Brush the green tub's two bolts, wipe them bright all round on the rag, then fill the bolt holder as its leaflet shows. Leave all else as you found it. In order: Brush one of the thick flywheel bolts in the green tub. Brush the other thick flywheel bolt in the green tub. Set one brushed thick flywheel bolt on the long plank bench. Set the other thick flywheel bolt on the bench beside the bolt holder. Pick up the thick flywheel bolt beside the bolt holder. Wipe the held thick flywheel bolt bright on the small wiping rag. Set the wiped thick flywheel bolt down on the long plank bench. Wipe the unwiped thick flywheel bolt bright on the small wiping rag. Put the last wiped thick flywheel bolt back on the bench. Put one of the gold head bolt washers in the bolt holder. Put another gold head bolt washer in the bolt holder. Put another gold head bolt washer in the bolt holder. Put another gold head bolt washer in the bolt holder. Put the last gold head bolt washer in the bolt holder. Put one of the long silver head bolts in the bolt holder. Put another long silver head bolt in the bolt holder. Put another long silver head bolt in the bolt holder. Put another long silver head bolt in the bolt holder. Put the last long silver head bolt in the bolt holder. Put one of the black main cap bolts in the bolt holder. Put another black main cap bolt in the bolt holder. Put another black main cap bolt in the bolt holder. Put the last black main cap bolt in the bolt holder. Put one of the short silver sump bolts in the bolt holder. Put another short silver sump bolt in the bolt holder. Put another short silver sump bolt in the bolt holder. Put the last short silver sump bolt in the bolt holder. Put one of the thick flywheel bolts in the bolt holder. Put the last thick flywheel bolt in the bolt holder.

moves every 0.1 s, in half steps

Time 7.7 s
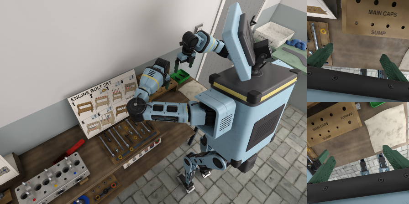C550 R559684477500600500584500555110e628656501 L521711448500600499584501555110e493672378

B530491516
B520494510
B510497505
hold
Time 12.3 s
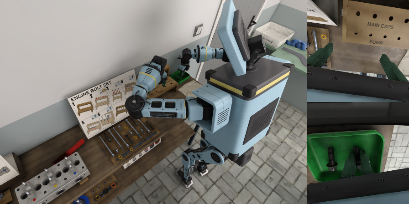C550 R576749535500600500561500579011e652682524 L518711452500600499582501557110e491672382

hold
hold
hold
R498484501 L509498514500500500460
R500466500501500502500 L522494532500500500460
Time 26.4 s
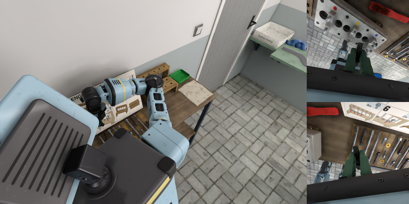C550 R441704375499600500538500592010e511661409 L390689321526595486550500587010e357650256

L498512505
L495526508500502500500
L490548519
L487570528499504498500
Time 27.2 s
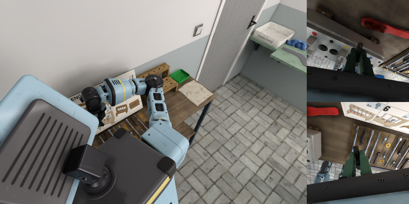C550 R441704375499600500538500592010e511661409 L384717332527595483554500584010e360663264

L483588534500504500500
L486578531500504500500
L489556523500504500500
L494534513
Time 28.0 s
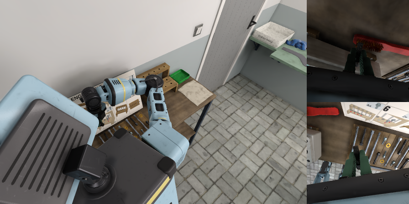C550 R441704375499600500538500592010e511661409 L381734338526595482556500583010e364673271

L525510504
L536514506
L541518506
L537520508502500499500
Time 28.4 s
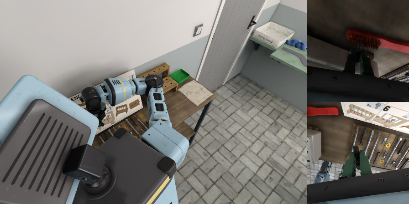C550 R441704375499600500538500592010e511661409 L389737339526595482557500582010e366675273

L530520506e507506508
L518518502
L504516501
L500510500
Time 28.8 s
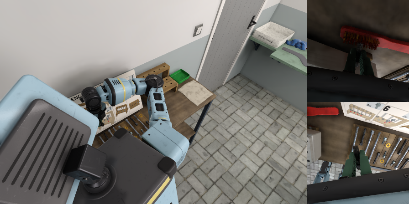C550 R441704375499600500538500592010e511661409 L392741340527595482557500582010e367677274

hold
hold
L490504484
L485504471
L497502491
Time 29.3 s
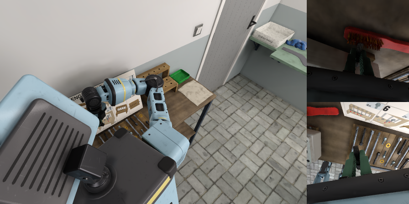C550 R441704375499600500538501592010e511661409 L391741337526595483557499582010e365677271

L516502522
L527504539
L526504535
L507504506
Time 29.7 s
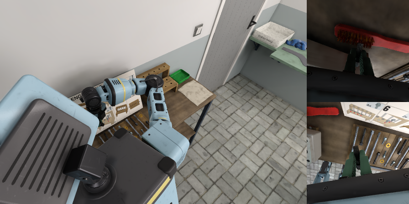C550 R441704375499600500538500592010e511661409 L395741343526595482557500583010e369677277

L485504476
L472504459
L474502463e478494468
L493502492
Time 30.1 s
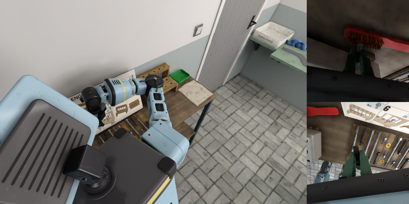C550 R441704375499600500538500592010e511661409 L391741337526595483557499582010e365677271

L515504522
L527504539
L526504535
L507504506
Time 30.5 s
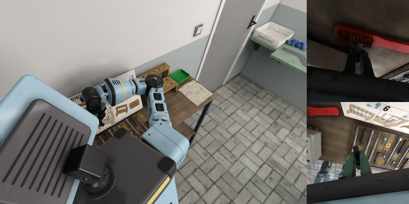C550 R441704375499600500538500592010e511661409 L395741343526595482557500583010e369677277

L485504476
L472504459
L474502463
L493502492
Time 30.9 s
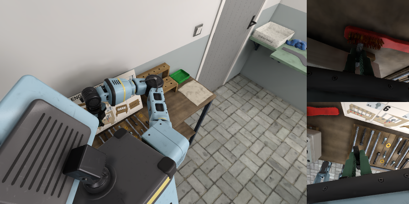C550 R441704375499600500538500592010e511661409 L391741337526595483557499582010e365677271

L515504522
L527504539e524496542
L526504535
L507504506
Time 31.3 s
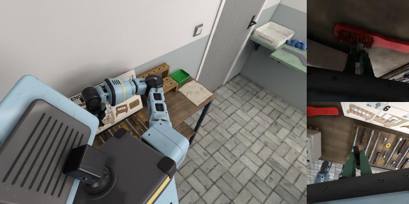C550 R441704375499600500538500592010e510661409 L395741343526595482557500582010e369676278

L485504476
L473504461
L474502463
L495502491
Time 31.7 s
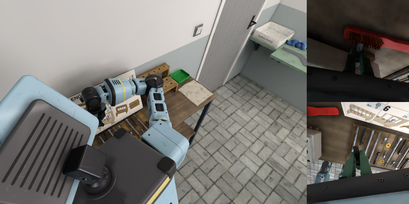C550 R441704375499600500538500592010e511661409 L391741337526595483557499582010e365677271

L515504522
L527504539
L526504535
L507504506
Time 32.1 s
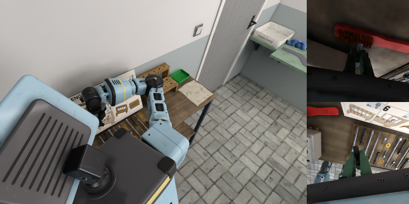C550 R441704375499600500538500592010e511661409 L395741343526595482556500583010e369677277

L485504476
L472504459e475494462
L474502463
L493502492
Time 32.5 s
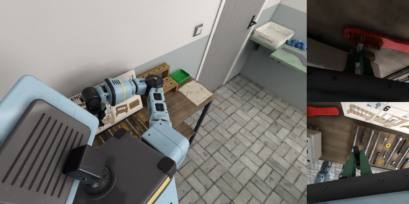C550 R441704375499600500538500592010e511661409 L391741337526595483557499582010e365676271

L516504522
L527504539
L526504535
L507504506
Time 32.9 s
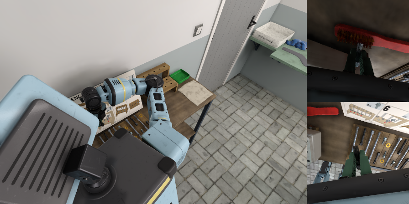C550 R441704375499600500538500592010e511661409 L395741343526595482557500582010e369677277

L483504476
L472504459
L474502463
L495502491
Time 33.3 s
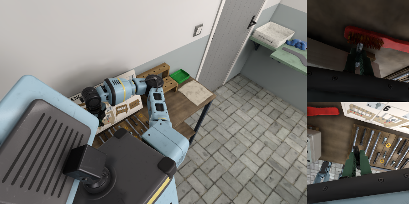C550 R441704375499600500538500592010e511661409 L391741337526595483557499582010e365677271

L515504522
L527504539e524498542
L526504535
L507504506
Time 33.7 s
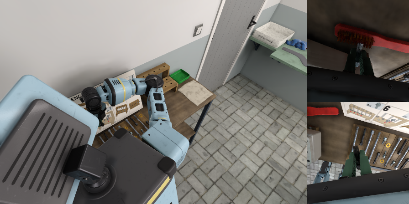C550 R441704375499600500538500592010e511661409 L395741343526595482557500583010e369677277

L486504480
L484504478
hold
L499504496
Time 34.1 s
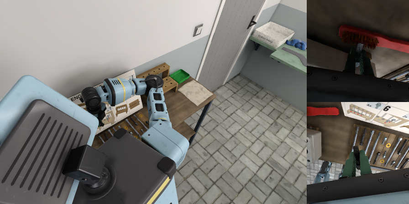C550 R441704375499600500538500592010e511661409 L393741340527595483557499582010e367677274

hold
L498502494
L489502481
L481504473
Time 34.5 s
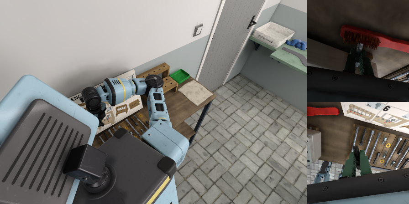C550 R441704375499600500538501592010e511661409 L392741339526595483557499582010e366677273

L495504493
L515502522
L527504539
L526504535
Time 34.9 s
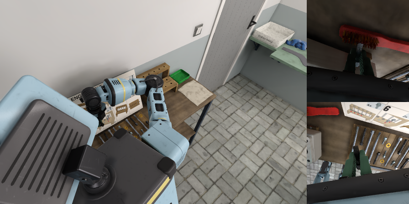C550 R441704375499600500538500592010e510661409 L394741341526595482556500583010e368677276

L505504507
L485504478e487494481
L483502476e486494480
Le495500493
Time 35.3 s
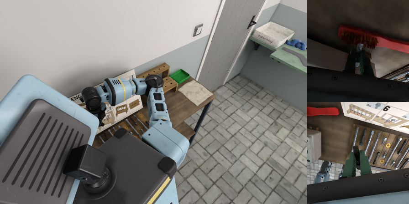C550 R441704375499600500538500592010e511661409 L393741340526595483557499582010e367676274

hold
hold
R487506494499502498500 L499488498
R469514486499504496500 L498468494
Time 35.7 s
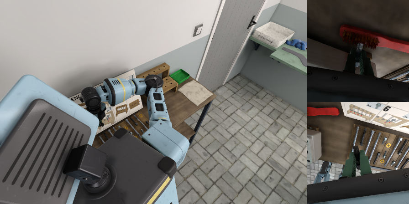C550 R440704375500600500539501592010e509661409 L393740340526595482557500582010e367676274

R444528474497506491500 L487440483
R420538463494508489500 L480418469
R408546457493508488500 L472406459e470448460
R404548454493508488500 L468404452e470446453
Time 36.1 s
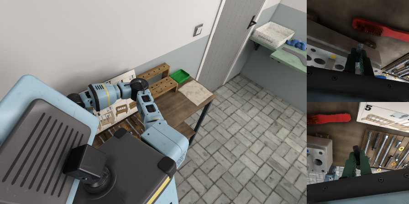C550 R425712367508600495544501590010e490665404 L389724334526595483556499583010e362668267

R404548452493510488500 L468402448e474450452
R404548454493510488500 L468402448e478452453
R403546455493510488500 L467400450
R403546457494510489500 L469406450
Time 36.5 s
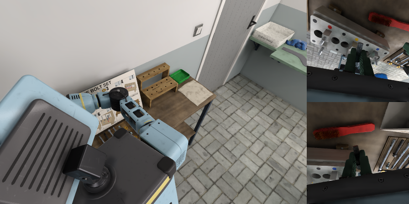C550 R403723357518598488550501586010e466671390 L382702323527595483556499583010e357657256

R413542461495508491500 L473416455e493440458
R426536465495508491500 L475428462e498438465
R438528471495506493500 L480440469e501446474
R454524479498504494500 L485458478e503458478
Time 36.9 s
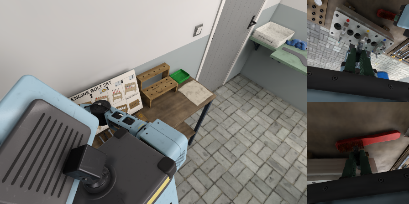C550 R387731349525595483555501583010e449673370 L377686314527595483556499583010e356645248

R470514488499504498500 L491472486
R486506497500502500500 L498488494
L500498500
hold
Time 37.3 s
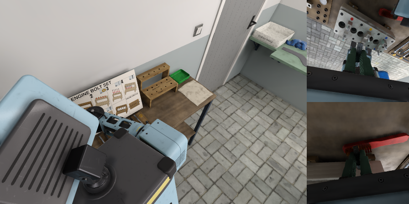C550 R383733347526595482556500583010e445674363 L375682312527595483556499583010e356642246

hold
R509504490
R521510482500502500500
R530514476500504500500
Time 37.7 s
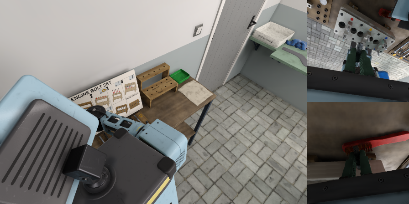C550 R385734345526595482557500582010e447675366 L375682312527595483556499583010e356642246

R533516473
R531520474497504499500e520514525
R524520478e515510518
R515518488500502500500
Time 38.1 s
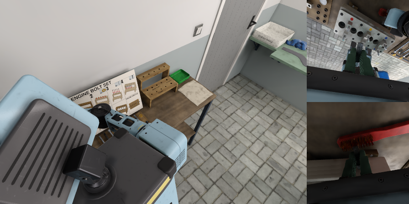C550 R391738340525595481559500581010e451678371 L375682312527595483556499583010e356642246

R504518494
R500510500
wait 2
R500506500
R500508500
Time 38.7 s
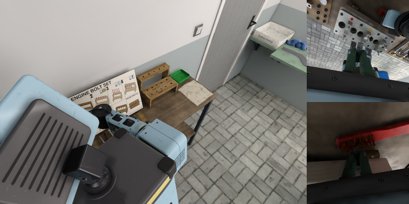C550 R392740340525595481560500580010e452679372 L375682312527595483556499583010e356642246

R500510500
hold
hold
R492506477
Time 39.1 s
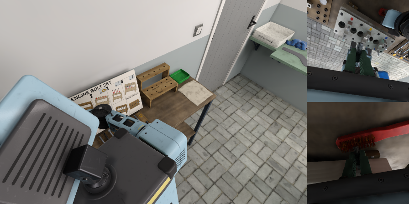C550 R392740339525595481560500580010e452680371 L375682312527595483556499583010e356642246

R486504462
R499502481
R519502517
R530502536
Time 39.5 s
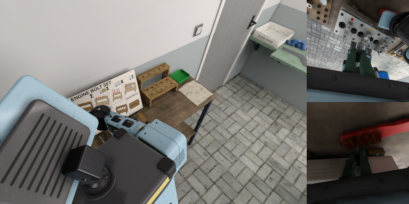C550 R392740337525595481559500580010e452680371 L375682312527595483556499583010e356642246

R528502537
R505502509
R483502476
R472502459
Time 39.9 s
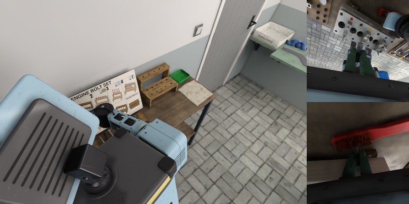C550 R393740339525595481560500580010e453680373 L375682313527595483556499583010e356642246

R474502465
R495502493
R518502521e516496526
R530502536
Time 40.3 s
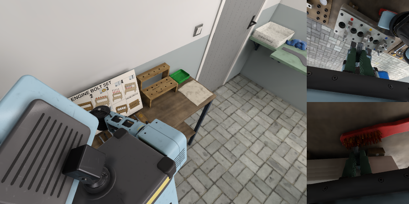C550 R392740337525595481559500580010e452680371 L375682312527595483556499583010e356642246

R526502535
R505502507
R484502478
R473502461
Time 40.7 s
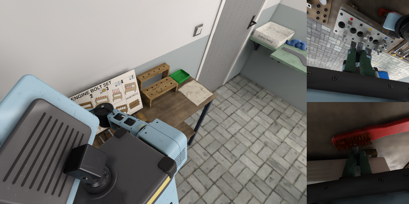C550 R393740339525595481560500580010e453680373 L375682313527595482556499583010e356642246

R474502465
R495502491
R518502519
R530502536
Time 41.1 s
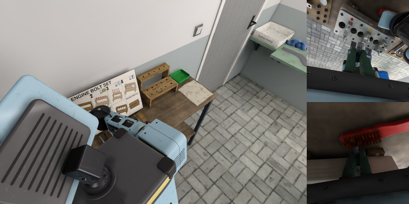C550 R392740337525595481559500580010e452680371 L375682312527595483556499583010e356642246

R526502535
R505502507
R483502476
R473502461e471494462
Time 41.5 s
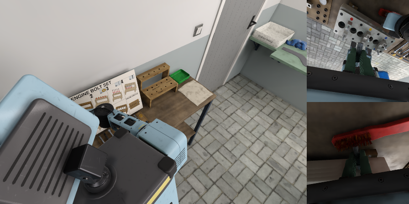C550 R393740339525595481560500580010e453681373 L375682313527595482556499583010e356642246

R474502465e474494465
R495504493e493498494
R518502521
R530502536
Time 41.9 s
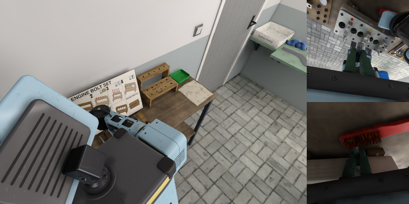C550 R392740337525595481559500580010e452680371 L375682312527595483556499583010e356642246

R526502535
R505502507
R484502478
R471502462
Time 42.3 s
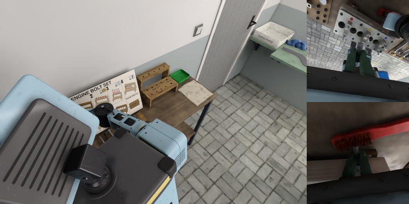C550 R393740339525595481560500580010e453680373 L375682313527595483556499583010e356642246

R474502465
R495504491
R518502521
R530502536
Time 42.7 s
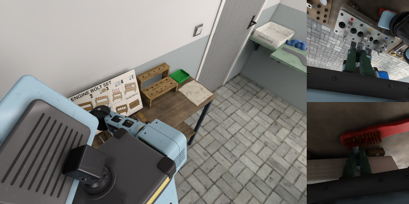C550 R392740337525595481559500580010e452680371 L375682312527595483556499583010e356642246

R528502535
R505502507
R484502478
R473502461e471494462
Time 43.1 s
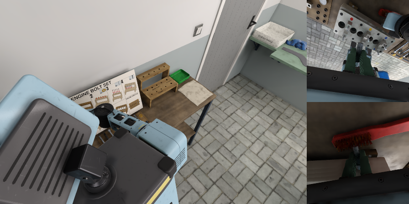C550 R393740339525595481560500580010e453681373 L375682313527595483556499583010e356642246

R474502465e474492463
R495504493e495498491
R518502519e515504524
R530502536e527504539
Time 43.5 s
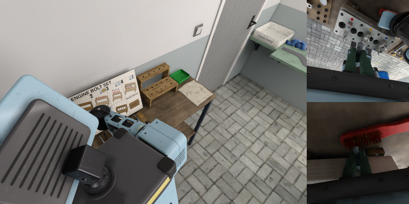C550 R392740337525595481559500580010e452680371 L375682312527595483556499583010e356642246

R526502535e523502534
R505502509
R484502480
R484502478
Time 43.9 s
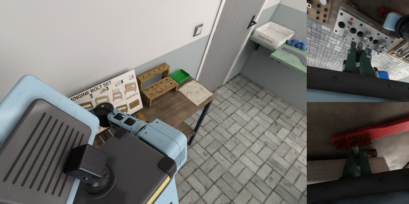C550 R394740339525595481560500580010e453680373 L375682313527595482556499583010e356642246

hold
R500504500
hold
R499502496
